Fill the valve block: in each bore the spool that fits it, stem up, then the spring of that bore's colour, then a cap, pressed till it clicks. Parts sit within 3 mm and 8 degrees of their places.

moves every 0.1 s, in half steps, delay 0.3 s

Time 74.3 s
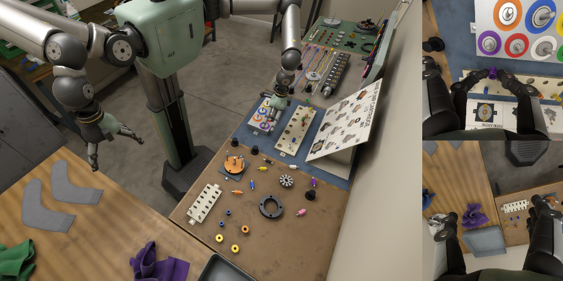C551 R420630349499600500569500572126t500425645i523574647m500574647r477574647e361538391 L566698444498600495555505584011t500516645i523402634m500487647r477402633e581595513

hold
hold
hold
L497510501
L496520503
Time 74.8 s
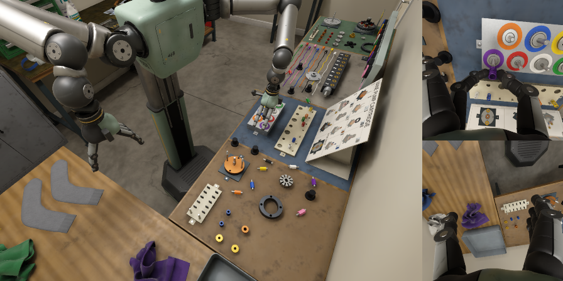C551 R420630349499600500569500572126t500425645i523574647m500574647r477574647e361538391 L561698445497600496555505584011t500516645i523402634m500487647r477402633e581595513

L498518504
L499512502
L499510502
L499514502
L499518502
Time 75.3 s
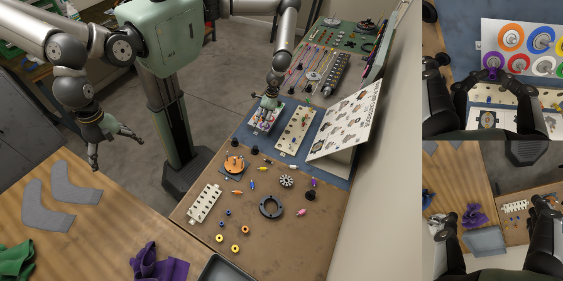C551 R420630349499600500569500572126t500425645i523574647m500574647r477574647e361538391 L561702445497600496555505584011t500516645i523402634m500487647r477402633e580598512

L498520504
L498520504
L501518503501502498500t500498499i500501500m500503499
L501514503t500499500i500501500m500501500
L499508502500500500500t500501500i500499500m500499500
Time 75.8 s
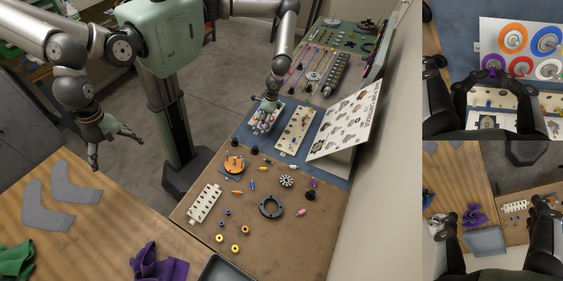C551 R420630349499600500569500572126t500425645i523574647m500574647r477574647e361538391 L561707445497600496555505584011t500516645i523402634m500487647r477402633e580601511

Li500501501
L499500502t500501500m500499500
Lt500502500m500499500
Li500499500m500499500
hold
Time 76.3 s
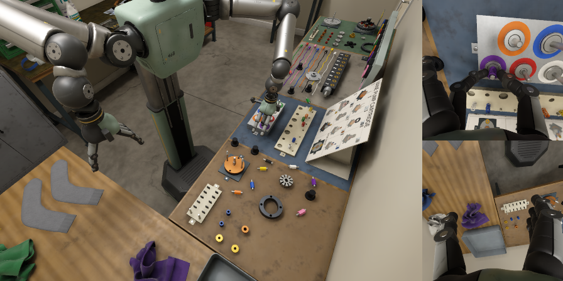C551 R420630349499600500569500572126t500425645i523574647m500574647r477574647e361538391 L561709445497600496555505583014t500517645i523404634m500485647r477402633e580602510

Lt500504500i500496497m500496500r500498498
L499496502i500496496r500497497e501492498
Li500496496r500496497
Li500496496
hold
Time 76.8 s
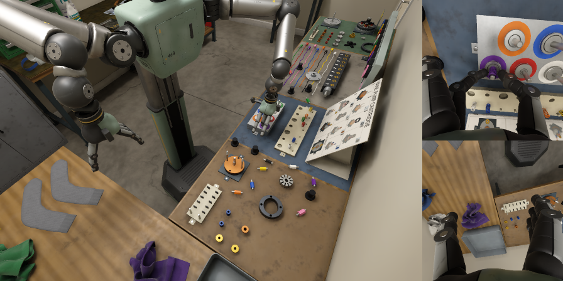C551 R420630349499600500569500572126t500425645i523574647m500574647r477574647e361538391 L561709445497600496555505583020t500520645i523402634m500482647r477402633e580601510

L498496504i500496497r500497498
L501480503500504500500
L504464496500508500500
L517462479500512500500i500496496
L529470463500518500500r500499499
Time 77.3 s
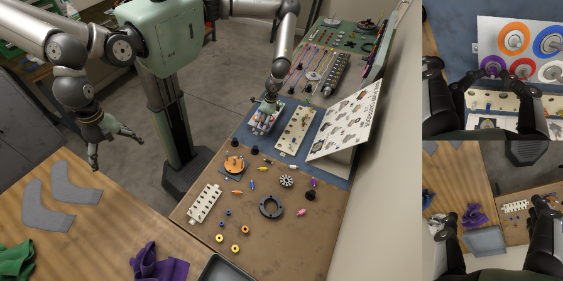C551 R420630349499600500569500572126t500425645i523574647m500574647r477574647e361538391 L561708445497600496556505583023t500521645i523402633m500481647r477397629e580600510

L545492444500526500500i500496497
L557510430500530500500e487498431
L560524423500532500500e481506417
L560526423498532499500e476510412
L558526428498532499500
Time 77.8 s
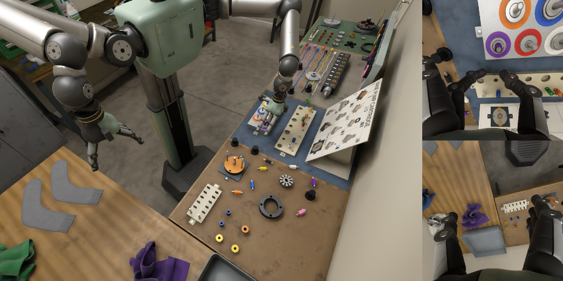C551 R420630349499600500569500572126t500425645i523574647m500574647r477574647e361539391 L572704431496600497573505568023t500521645i523398630m500481647r477399630e579597500

L554522435498528499500
L543518450498522499500
L530514466498516499500
L516506486
L504500497
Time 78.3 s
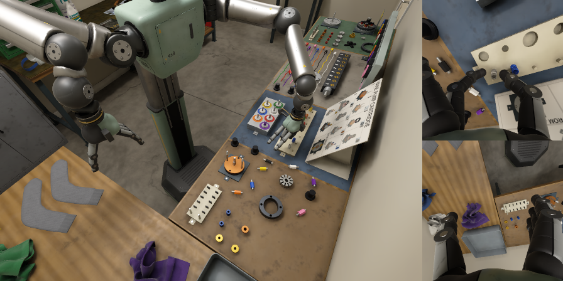C551 R420630349499600500569500572126t500425645i523574647m500574647r477574647e360538391 L585710414495600498587506548023t500521645i523397629m500481647r477399630e571601479

hold
L498498504500502500500
hold
hold
L500512504
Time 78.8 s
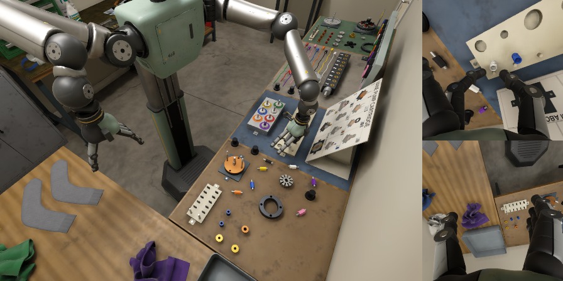C551 R420630349499600500569500572126t500425645i523574647m500574647r477574647e360538391 L587711411495600497589506545023t500521645i523397629m500481647r477399630e569602475

L496524507500498500500t500498500m500502500
L496528507t500496499i500502502m500505498r500500499
L500524504t500498500i500501500m500502500r500499499
L500518504t500496500m500504500
L499510502t500495500m500504501r500497497
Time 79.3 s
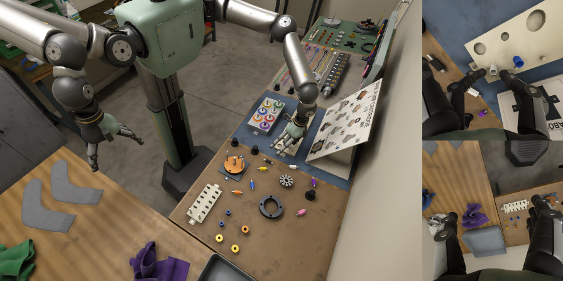C551 R420630349499600500569500572126t500425645i523574647m500574647r477574647e360538391 L586715412495600498589506545020t500520645i523397629m500482647r477399631e568605475

L499502502t500495500i500499499m500505500
Lt500497500m500502500
Lt500498499i500500501m500504498r500498498
Li500502502r500499499
Lt500497499i500503503m500506498r500501500
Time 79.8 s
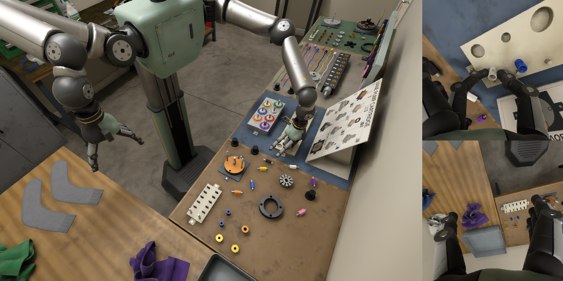C551 R420630349499600500569500572126t500425645i523574647m500574647r477574647e360538391 L586718412495600498589505545012t500516645i523398629m500486647r477401632e567607474

L499496502i500506505
L499492502i500506504m500505499
L498482504i500506505r500498498
L499470511
L497464530
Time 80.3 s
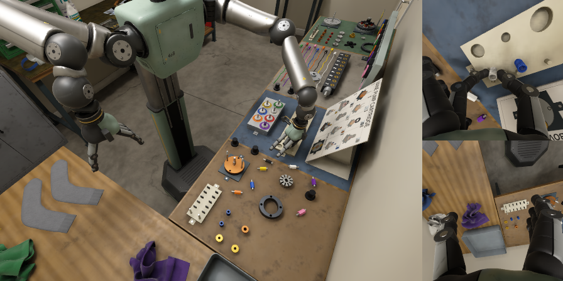C551 R420630349499600500569500572126t500425645i523574647m500574647r477574647e360538391 L586717411495600498589505545011t500516645i523402633m500487647r477406636e567607474

L492466552
L490470575
L486472591500500500500e534468588
L485474598e530468588
L484474599
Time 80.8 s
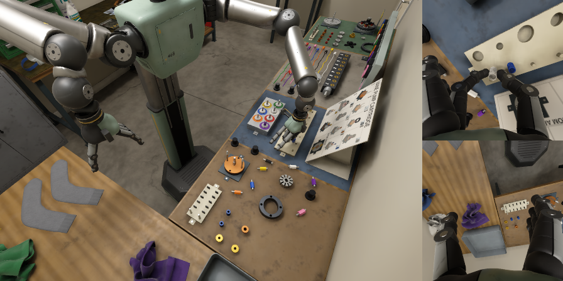C551 R420630349499600500569500572126t500425645i523574647m500574647r477574647e360538391 L585709421495600498589505545011t500516645i523406636m500487647r477407637e575600487

L484474597
L484474597
L484474597
L484476595
L484478590e493484581
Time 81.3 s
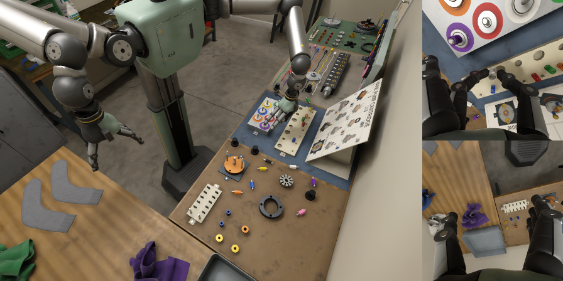C551 R420630349499600500569500572126t500425645i523574647m500574647r477574647e360538391 L581702448496600497589505545011t500516645i523406636m500487647r477407637e581593514

L485484580
L490496557
L494508535
L497508516
L499504506
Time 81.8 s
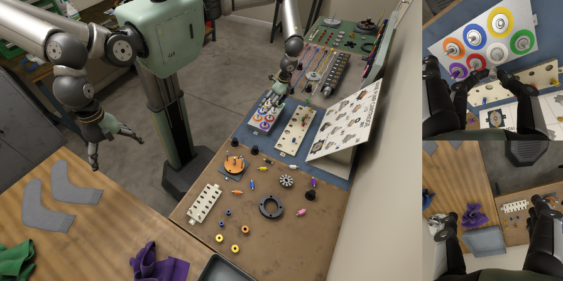C551 R420630350499600500569500572126t500425645i523574647m500574647r477574647e361539391 L578698469496600497589505545011t500516645i523406636m500487647r477407637e579590536

L499500502
hold
hold
L499504502
L500512500
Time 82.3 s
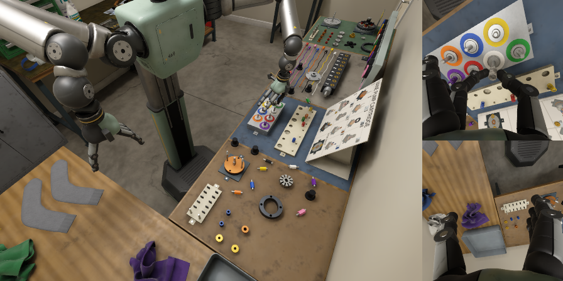C551 R420630349499600500569500572126t500425645i523574647m500574647r477574647e361539391 L578700471496600498589505545011t500516645i523406636m500487647r477407637e579591537

L502514501
L502510501
L499510502
L496514503
L496518503498500499500e500520500
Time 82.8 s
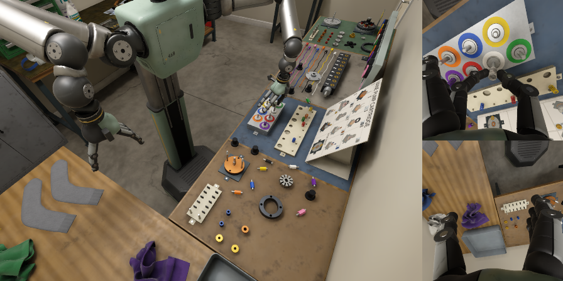C551 R420630349499600500569500572126t500425645i523574647m500574647r477574647e361539391 L578702471496600498589505545011t500516645i523406636m500487647r477407637e579592536

L499520502e499524502
L499520502
L499518502m500503499r500496497
L499514502t500499500m500501500r500499499
L499508502t500501500m500499500r500499500
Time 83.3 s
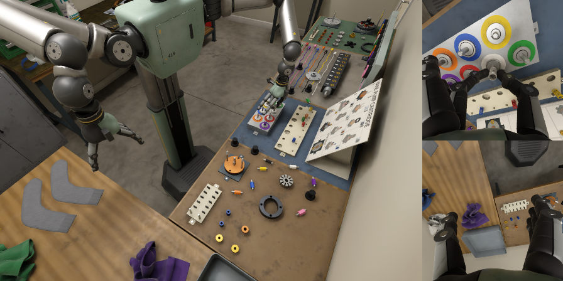C551 R420630349499600500569500572126t500425645i523574647m500574647r477574647e361538391 L578707471496600497589505545011t500516645i523406636m500487647r477407637e579596536

hold
Lt500502500m500499500r500499499
Lr500500501
Lt500503500m500498500r500499500
Lt500502500i500498499m500497500r500499499
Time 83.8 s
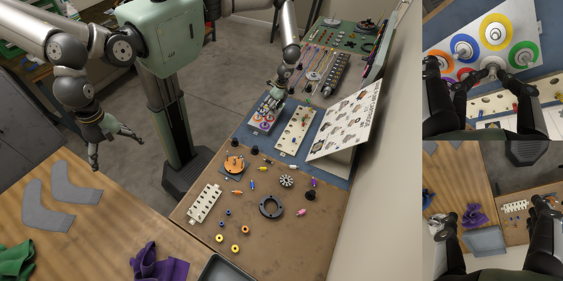C551 R420630349499600500569500572126t500425645i523574647m500574647r477574647e361539391 L578710471496600497589505545014t500517645i523406636m500485647r477408637e579597535

Li500495496r500495496
Lt500503500i500494495m500496500r500492494
L498490499i500494495m500497499r500492494
L499478497r500495495
L503474486500496500500i500497497r500497497
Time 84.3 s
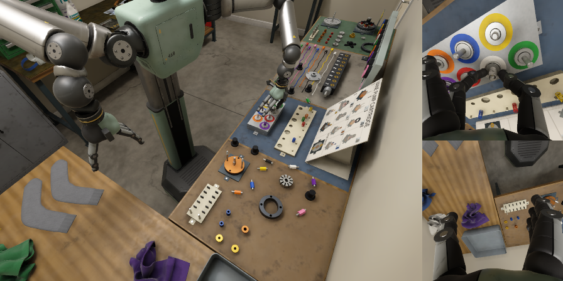C551 R420630349499600500569500572126t500425645i523574647m500574647r477574647e361539391 L578709471496600497589505545020t500520645i523402633m500482647r477402633e579597535

L511484465500492500500
L520496441500488500500
L525504423502484501500
L527510413502482501500
L528510411500484500500
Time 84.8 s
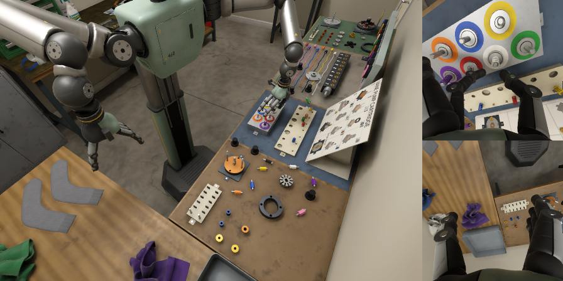C551 R420630350499600500569500572126t500425645i523574647m500574647r477574647e361539391 L580706463496600497586505550024t500522645i523398630m500480646r477398630e580596529

L528510411498482499500e495510406
L528510411498482499500
L527510418501484498500
L526510421501484498500
L523508431498486499500
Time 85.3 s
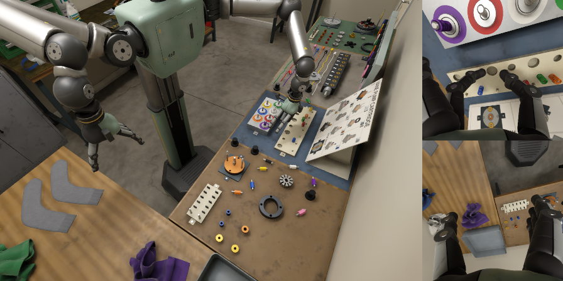C551 R420630349499600500569500572126t500425645i523574647m500574647r477574647e360538390 L588709439495600497577506564024t500522645i523398629m500480646r477398629e579599504

L517506448498490499500
L512502466498492499500
L504500487
hold
hold
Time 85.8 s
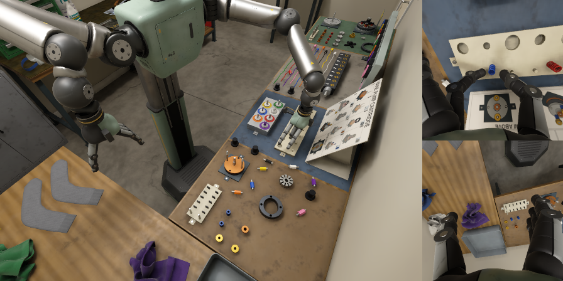C551 R420630349499600500569500572126t500425645i523574647m500574647r477574647e360538390 L594711421496600496568506573024t500522645i523398629m500480646r477398629e574604486

hold
hold
hold
hold
L500498504
hold
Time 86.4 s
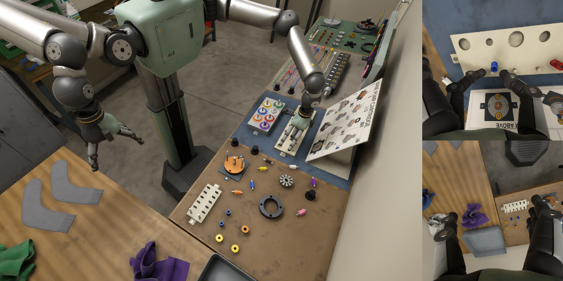C551 R420630349499600500569500572126t500425645i523574647m500574647r477574647e360538390 L594711421496600496568506573024t500522645i523398629m500480646r477398629e574604486

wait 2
L500512504
L500524504t500498499m500501500
L498528504501500498500t500497499i500501501m500503499
L498524504t500496499i500503503m500504499r500504503
L498518504t500497500i500499500m500502500r500499500
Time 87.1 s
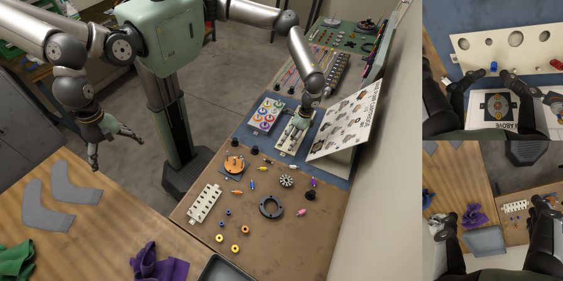C551 R420630349499600500569500572126t500425645i523574647m500574647r477574647e360538390 L594713421496600496568506573024t500522645i523398629m500480646r477398629e573606486

L499508502t500496500m500503501
L499502502t500496500m500503501
Lt500496500m500504500
Lt500496500m500505500
Lt500498499i500500499m500504498r500502502
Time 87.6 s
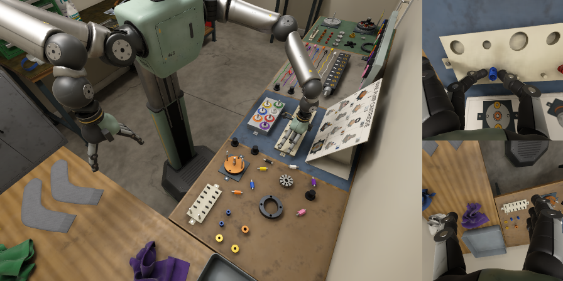C551 R420630349499600500569500572126t500425645i523574647m500574647r477574647e360538390 L594718421497600496568505573015t500517645i523398630m500484647r477397629e572609484

Li500502501r500505504
L500498504t500497499i500502502m500505498r500506505
L500494504i500501501
L498480504r500505504
L496468509
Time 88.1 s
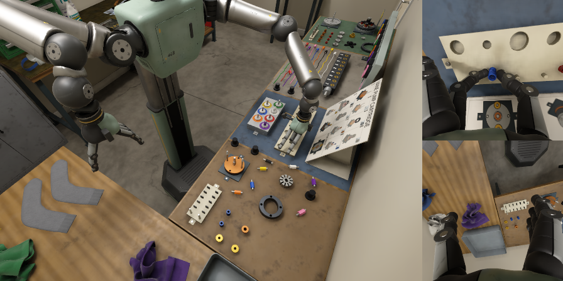C551 R420630349499600500569500572126t500425645i523574647m500574647r477574647e360538390 L594718421497600496568505573012t500515645i523402633m500486646r477400631e572609484

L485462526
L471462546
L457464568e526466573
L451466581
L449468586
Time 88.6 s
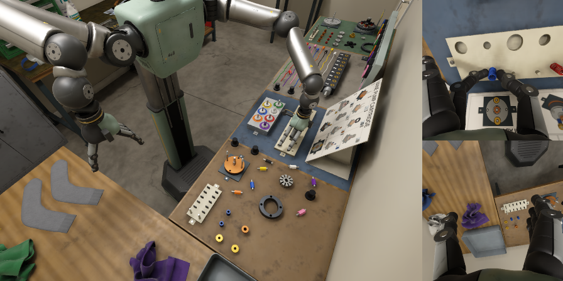C551 R420630349499600500569500572126t500425645i523574647m500574647r477574647e360538390 L592712425497600497569505573011t500515645i523402634m500486646r477406636e576604493

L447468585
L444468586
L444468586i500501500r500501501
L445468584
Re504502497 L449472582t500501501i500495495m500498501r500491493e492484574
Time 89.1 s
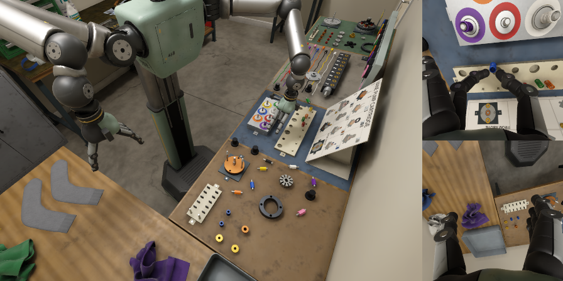C551 R420630349499600500569500572126t500425645i523574647m500574647r477574647e360538391 L579703447498600496568504573006t500513644i523402634m500489645r477406636e581597518

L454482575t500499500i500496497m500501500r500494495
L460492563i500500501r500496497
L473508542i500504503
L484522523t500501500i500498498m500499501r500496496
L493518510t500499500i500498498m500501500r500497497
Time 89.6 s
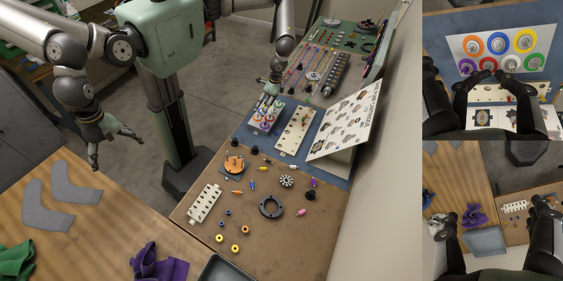C551 R420630349499600500569500572126t500425645i523574647m500574647r477574647e361539391 L565696468497600496568505573005t500513644i523399631m500490645r477401633e579595538

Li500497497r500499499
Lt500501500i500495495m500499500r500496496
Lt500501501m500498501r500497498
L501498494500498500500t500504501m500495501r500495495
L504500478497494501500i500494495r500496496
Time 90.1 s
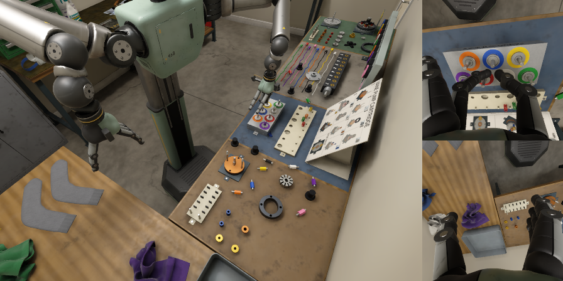C551 R421630349499600500569500572126t500425645i523574647m500574647r477574647e361539390 L562699472497600497569505573003t500512644i523404635m500491646r477403634e578596540

L510502456497488501500r500497497
L518504433497482501500i500497498
L519506416496480503500i500497498
L520506410495478502500
L521508408495476502500
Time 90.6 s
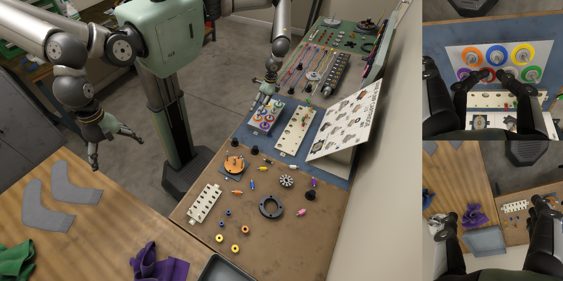C551 R420630349499600500569500572126t500425645i523574647m500574647r477574647e361539390 L565700463497600495562506578011t500515645i523399630m500486647r477398629e580597532

L521516412495476502500e500510422
L520528418495476502500
L516540432495478502500
L510546453495482502500
L506544478496486500500
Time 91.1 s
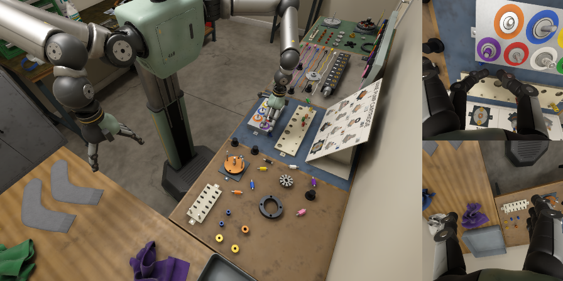C551 R420630349499600500569500572126t500425645i523574647m500574647r477574647e361539391 L570704438496599490543511590012t500516645i523398630m500486647r477398629e580601512

L504532496497490501500
L499514502
L498502504498500499500
hold
hold
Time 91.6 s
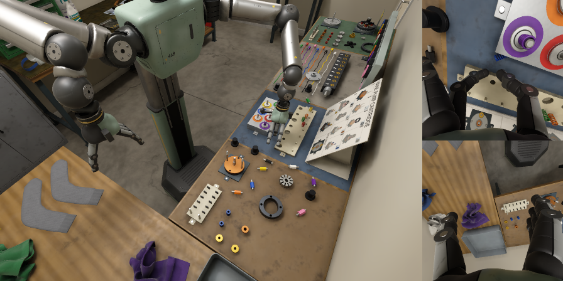C551 R420630349499600500569500572126t500425645i523574647m500574647r477574647e360539391 L572714431495599487532514594012t500516645i523398630m500486647r477398629e579607506

L500512500
L500526500
L499530502
L500526504
L500518504
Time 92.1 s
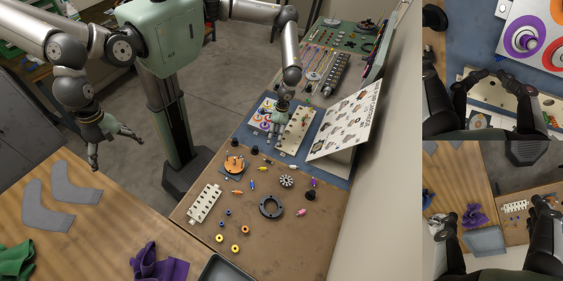C551 R420630349499600500569500572126t500425645i523574647m500574647r477574647e360539391 L572717431495599487533514594012t500516645i523398630m500486647r477398629e578609505

L499510502
L496504500
L493500501
L490500497
L491500496
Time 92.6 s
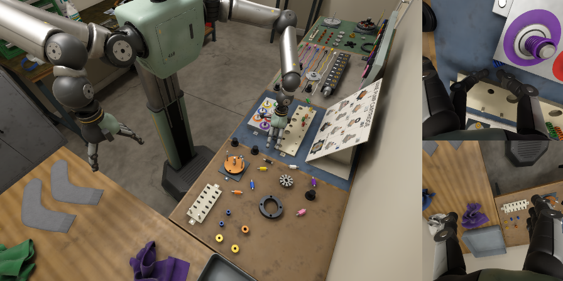C551 R420630349499600500569500572126t500425645i523574647m500574647r477574647e360539391 L572722431496599487533514594012t500516645i523398630m500486647r477398629e578612504

L490500493
L489500495
L491500496
L490500497
L489500499t500500499
